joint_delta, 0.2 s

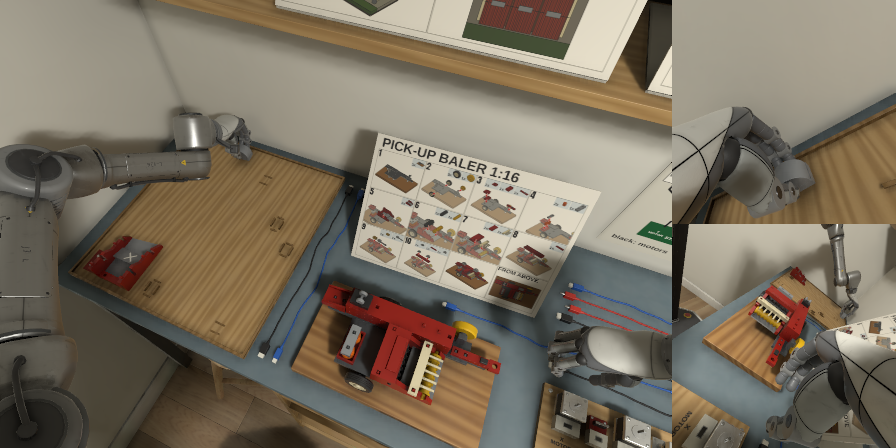R joints 58 57 -42 91 111 -86 -61, 633 -248 148, 0 1 -100, -23 97 1, 40, tips 14 23 134, 25 79 135, 6 79 135, -11 79 131. L joints 61 78 -96 74 46 -22 76, 715 657 37, 11 6 -99, -91 -39 -13, 20, tips 16 -32 134, 27 -68 135, 9 -69 135, -11 -44 64. Torso joints 735. Base. Camera 274 -42 852, 42 35 -84, 61 -79 -2

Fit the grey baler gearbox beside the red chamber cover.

R500501500501500500500501t500500499i500500499m500501500r500500500 L517527500581447453558485t503470488i497514495m496516492r500499498
